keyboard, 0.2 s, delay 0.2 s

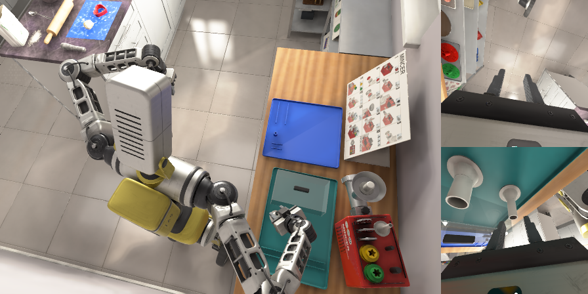R 124 1137 236, -30 82 49, -85 0 -53, 39. L -309 951 705, 0 100 0, -98 0 17, 40. Base. Camera 2076, -8 90 42, 100 9 0

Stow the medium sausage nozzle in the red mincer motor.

R> f10
